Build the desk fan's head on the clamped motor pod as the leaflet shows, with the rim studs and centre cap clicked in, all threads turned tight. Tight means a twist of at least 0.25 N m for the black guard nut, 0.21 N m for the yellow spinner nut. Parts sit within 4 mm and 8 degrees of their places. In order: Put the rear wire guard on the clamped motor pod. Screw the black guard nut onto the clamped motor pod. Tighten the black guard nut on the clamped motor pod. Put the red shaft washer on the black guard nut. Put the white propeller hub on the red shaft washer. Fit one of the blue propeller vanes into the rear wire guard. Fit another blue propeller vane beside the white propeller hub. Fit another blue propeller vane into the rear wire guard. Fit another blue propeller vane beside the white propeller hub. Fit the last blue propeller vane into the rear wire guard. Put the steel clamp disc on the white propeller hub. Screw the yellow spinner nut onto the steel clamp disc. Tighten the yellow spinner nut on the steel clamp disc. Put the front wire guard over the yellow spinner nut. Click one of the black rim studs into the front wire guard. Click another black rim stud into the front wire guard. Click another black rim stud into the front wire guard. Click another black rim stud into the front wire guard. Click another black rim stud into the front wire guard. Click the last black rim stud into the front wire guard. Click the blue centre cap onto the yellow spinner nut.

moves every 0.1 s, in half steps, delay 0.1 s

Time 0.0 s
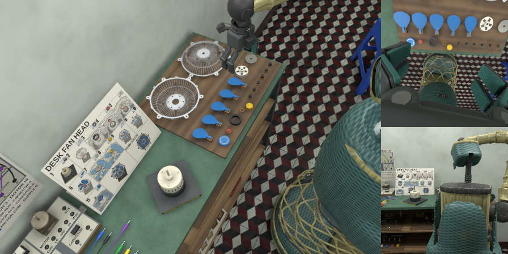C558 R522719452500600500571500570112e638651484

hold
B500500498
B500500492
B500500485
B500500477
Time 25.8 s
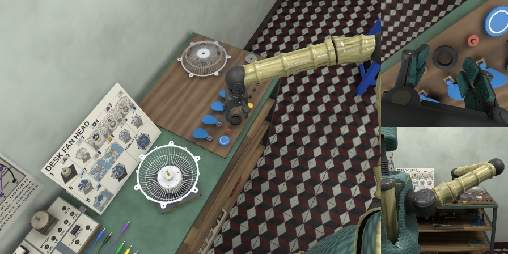C558 R518783437499600499401499484062e635695433

R498498499
hold
R498508499
R497522497
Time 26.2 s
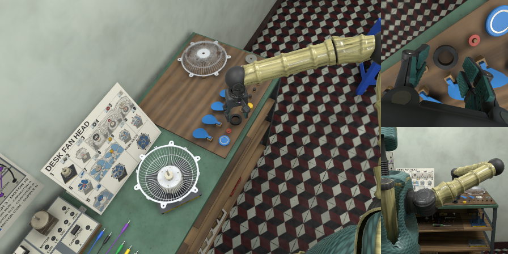C558 R518783438500600500401500483062e635695433

R495532496
R497534497
R499524498
R501510498
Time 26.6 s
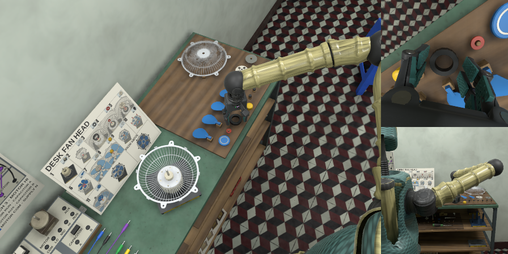C558 R518790437500600500401500483062e633696434

R501502498
hold
R500498500500500500460
R500498500500500500460
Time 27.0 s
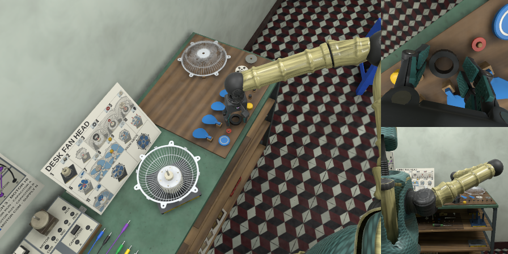C558 R518791437500600500401500483062e632697434

R498498499500500500460
R499500498500500500460
R501500498500500500490
R501500498500500500490
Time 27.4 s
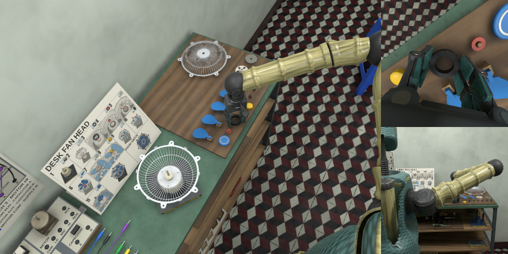C558 R517791437500600500401500483050e632696434

R500500500500500500490
hold
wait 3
R498486499
R497472497e505494497
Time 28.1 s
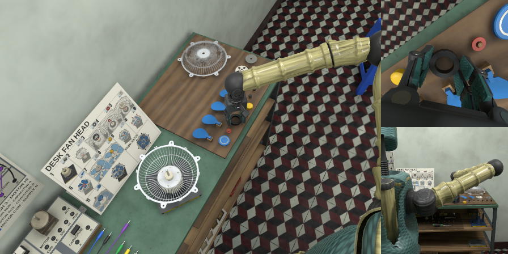C558 R518791437500600500401500483050e632696434

R489466486500496500500e499492498
R478470475500490500500e484488497
R460464459500482500500e466478496
R445456444500474500500e454472495
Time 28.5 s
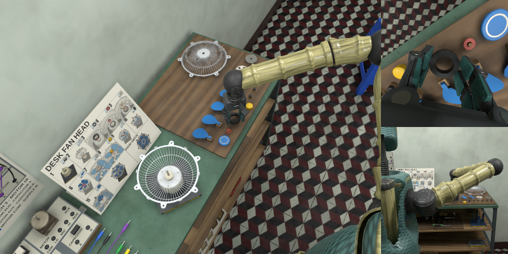C558 R515785435500600500402500480050e631694433

R438450434500470500500e442470493
R437448431500470500500e438470490
R435448431500470500500e437468488
R435448431500470500500e435472487
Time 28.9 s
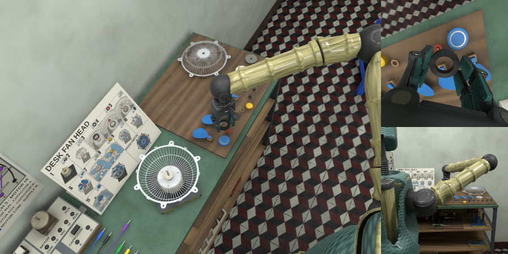C558 R505776423500600500407500462050e620688432

R436448433500472500500e437474486
R437448431498470499500e436474483
R436450433498470499500e437474481
R435452431499470502500e433478480
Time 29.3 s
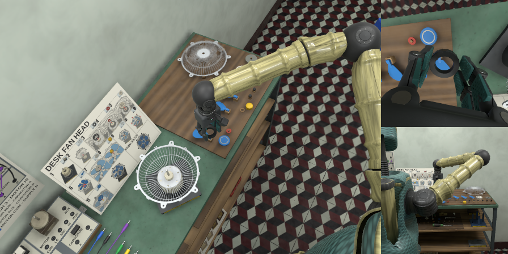C558 R489763407500600500420500440050e605682428

R433458430499470502500e431482478
R433464428500468500500e428484477
R432472428500468500500e422488473
R429478423500466500500e421492472
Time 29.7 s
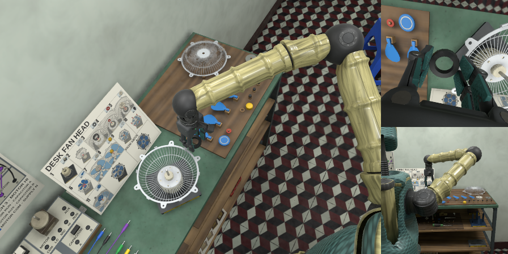C558 R477755393500600500434500425050e589677423

R429484423499466502500e419498470
R428490425499466502500e420500468
R436498433500470500500e427506470
R447504445500476500500e438508476
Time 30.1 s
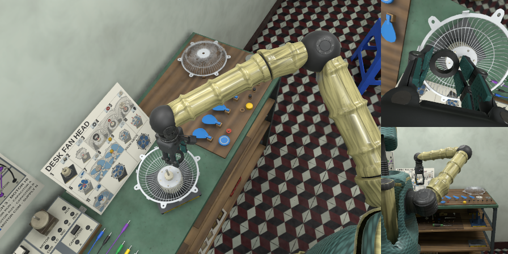C558 R459750375500600500458500409050e571676416

R468526466499486502500e462516489
R487548486499494502500
R499554498
R500546500
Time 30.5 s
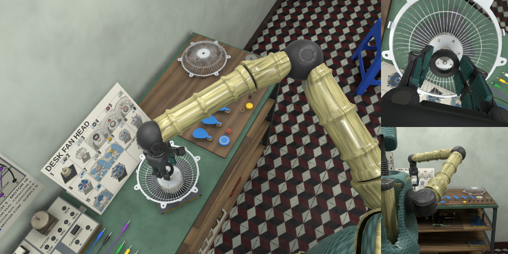C558 R452756366500600500469500405050e561679413

R501526498
R500508500
R502500501
hold
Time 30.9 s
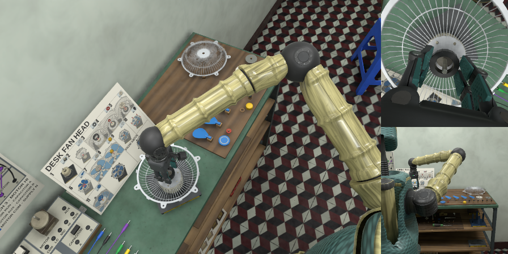C558 R452762366500600500469500405050e560681413

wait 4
R500500500
hold
hold
hold
R501504496
R501508496
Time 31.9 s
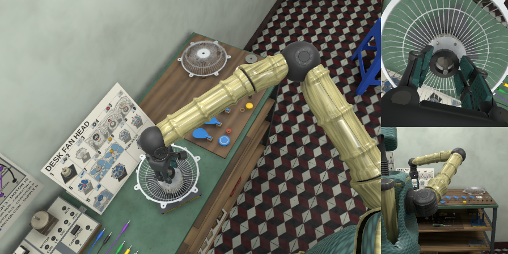C558 R452762367500600500469500405050e561681413

R501508498
R501508498
R501508498
R500508500
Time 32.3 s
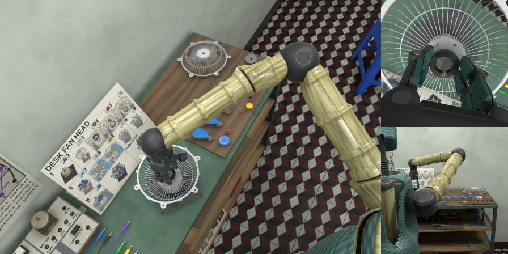C558 R452764366500600500469500405050e560682414

R500506500e500510506
R500508500
R500508500
R501506498
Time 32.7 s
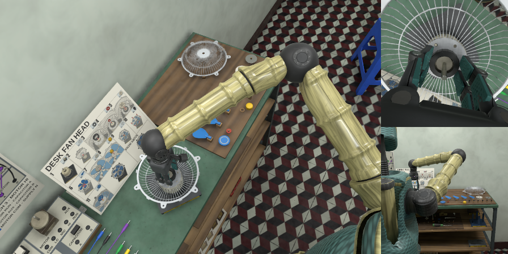C558 R452766366500600500469500405050e560683414

R500500500
hold
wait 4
R501500498500542500500
R501500498500586500500e499468483
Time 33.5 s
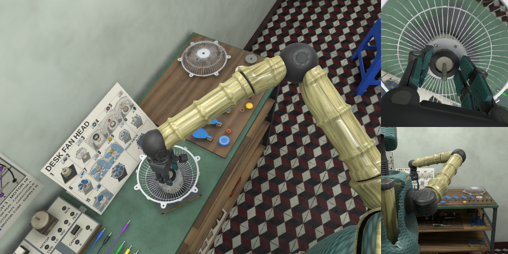C558 R452766366500600500465500406050e560683414

R501500498500604500500
R501500498499606502500e499462477
R501500498500606500500
R501500496500608500500e496458472
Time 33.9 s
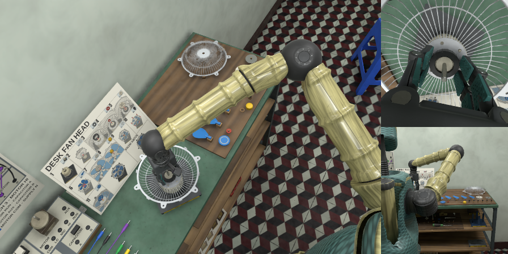C558 R452766366500600500410500457050e560676410

R499500496502608501500
R499500496502606501500e496456465
R499500496501610502500
R499500496501612502500
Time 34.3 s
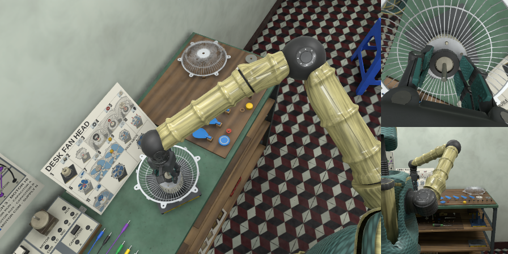C558 R452766366500600500407500537050e558666403

R499500496502614501500e490446449
R500500494502614501500
R500500494502612501500e486448440
R500500494502612501500
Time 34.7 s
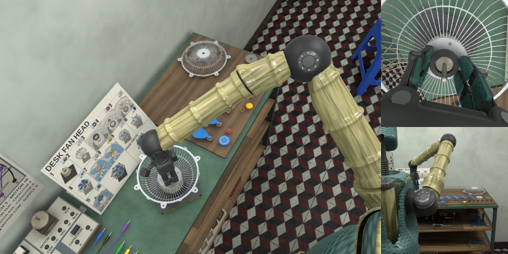C558 R452766367500600499468501595050e557656393

R500500494502612501500
R500500494502612501500e480454427
R498500491500612500500
R498500491501614498500
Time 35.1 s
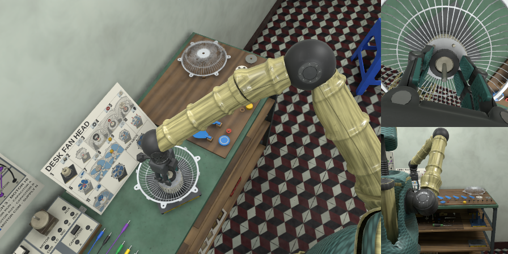C558 R452767367500600500550500587050e554645379

R498500491501612498500e473464413
R498500491501612498500e475470415
R498500491501612498500e472474411
R499500489501612498500e471478408
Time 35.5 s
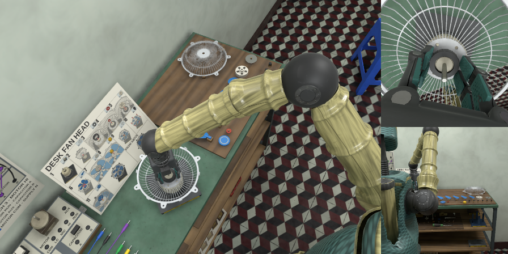C558 R452767367500600500598500519050e549638361

R499500489501606498500e472484412
R499500489501596498500
R499500489498586499500e479496437
R499500489498554499500e490500470
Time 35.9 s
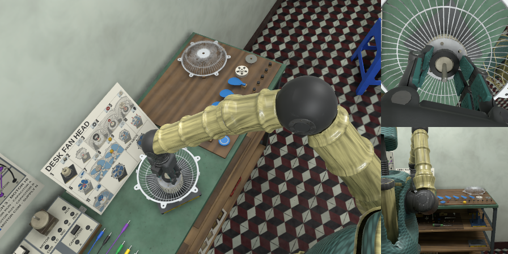C558 R452767368500600500583500445050e543634343

Re496500493
R499500489498502499500
hold
R499498498500500500500
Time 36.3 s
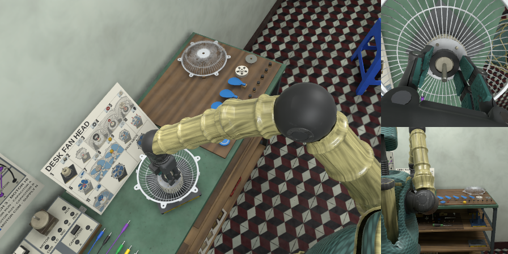C558 R452767368500600501573501432050e542634339

hold
hold
hold
R500500500500500500500
hold
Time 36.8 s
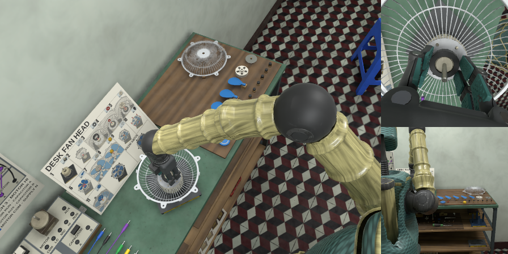C558 R452767368500600501573501431050e542634339

hold
hold
hold
R500500500500500500511
hold
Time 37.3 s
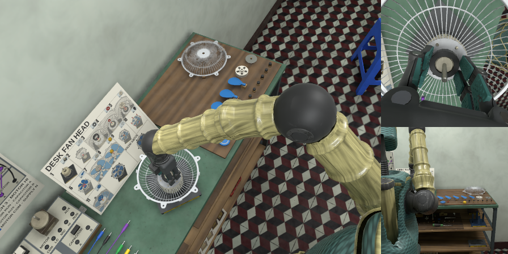C558 R452767368500600500573500431050e542634339

hold
hold
R499498496500474500500
R498500491498428499500
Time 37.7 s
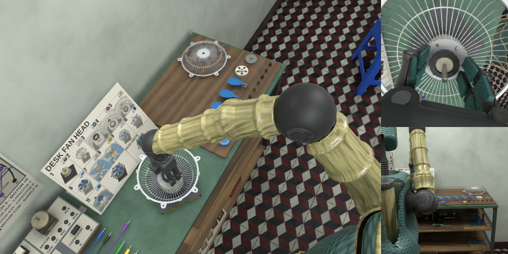C558 R452767368500600500574500433061e542634339

R500500494498400499500e524510580
R501500498500392500500
R500500500500392500500e527520587
R501500498500390500500
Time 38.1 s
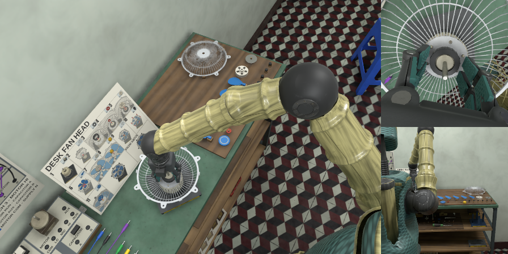C558 R452767366500600500600500501061e546635353

R499500502500392500500e525530585
R499500502500392500500
R500500500500392500500
R500500500500390500500e519542577
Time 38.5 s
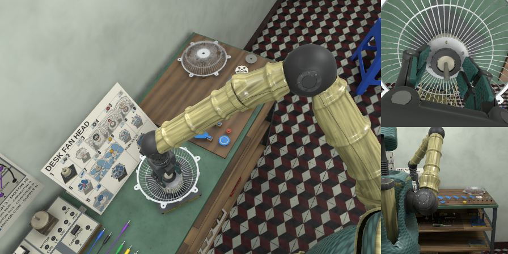C558 R452767366500600500574500567061e551642371

R500500500500392500500
R501502502498392499500e515548569
R500500500500390500500e514550567
R500500500500392500500
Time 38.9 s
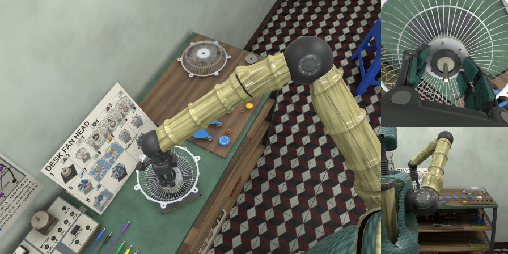C558 R452767366500600500489500599061e555651387

R500500500500392500500e509550553
R500502500500392500500
R500502500500390500500e507550546
R500500500501392498500
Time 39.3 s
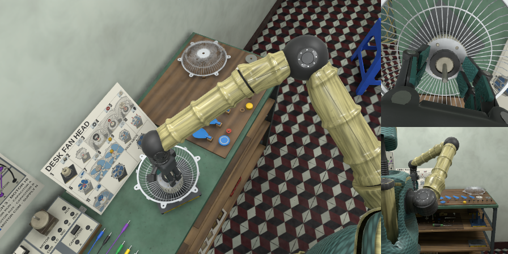C558 R452767366500600500426500567061e558661399

R500500500501392498500e504548537
R501500498500392500500
R500502500500416500487e505538526
R500500500500460500500
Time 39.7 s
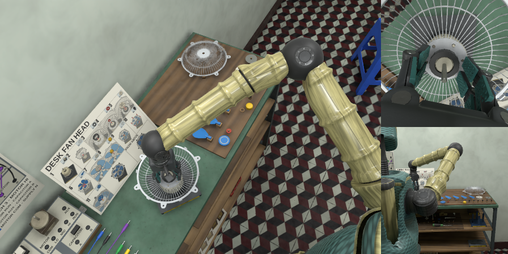C558 R452767366500600500402500482061e559672407

hold
hold
R501498498500526500500
R501498498500568500500
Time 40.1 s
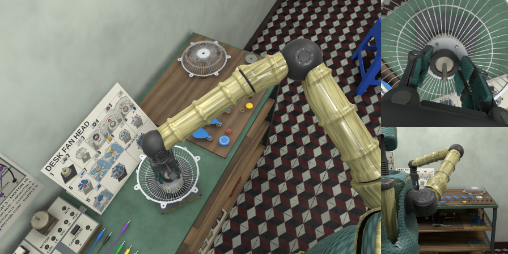C558 R452767366500600500404500473051e559674409

R501498498500598500500e496460472
R501498496500610500500
R499498496500610500500e494454463
R499498496500610500500
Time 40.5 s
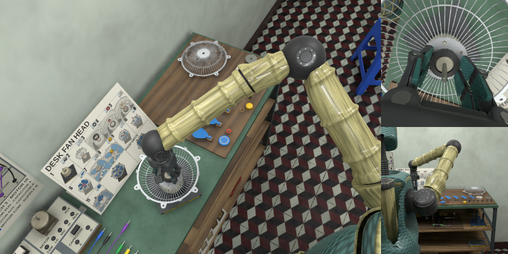C558 R452767366500600500411500546051e559666403

R499498496500608500500
R499498496500608500500e490452449
R499498496500608500500
R499498496500610500500e486452442
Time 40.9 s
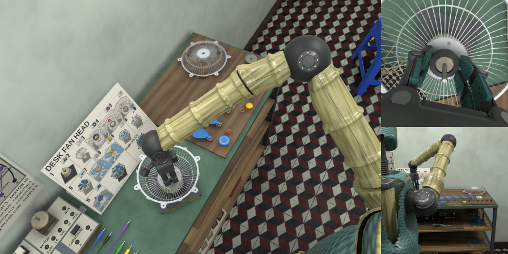C558 R452767367500600500474500596051e557656393

R500498494500608500500
R500498494500608500500e484456435
R500498494500608500500
R500498494500608500500
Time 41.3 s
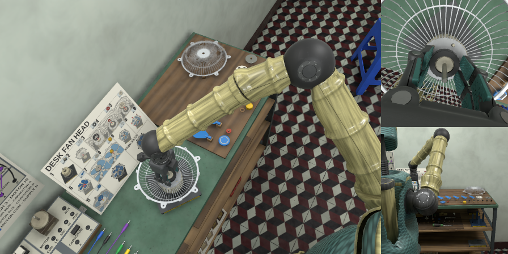C558 R452767367500600500553500585051e554646380

R500498492500608500500e477466422
R500498492500608500500e477470422
R500498492498608499500e474474417
R500498492500608500500e473478415
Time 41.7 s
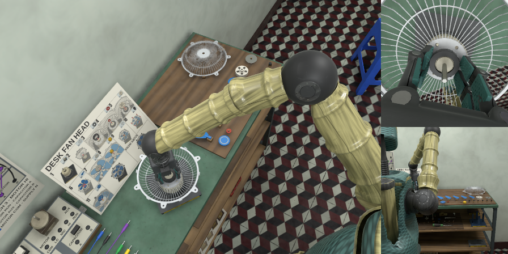C558 R452767367500600500596500529051e549638364

R501498490501608498500
R499498489500608500500
R500498492500604500500e476492426
R500498492498598499500e485498458
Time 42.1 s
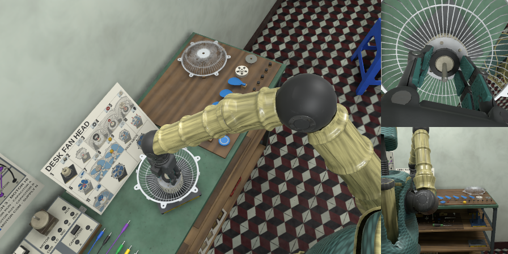C558 R452767367500600500581501441051e543634345

R500498492498592499500e495498482
R502498492500592500500e499498496
R503498490500590500500e500500500
R503498490498564499500e501500498
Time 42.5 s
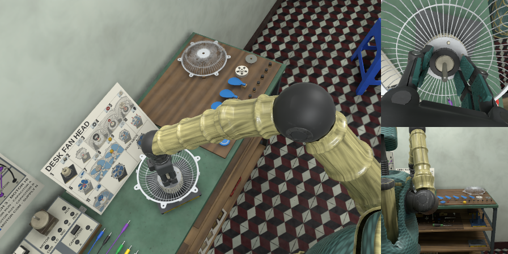C558 R452767367499600501523501403051e541634339

R503498490498526499500
hold
hold
R501498498500500500500
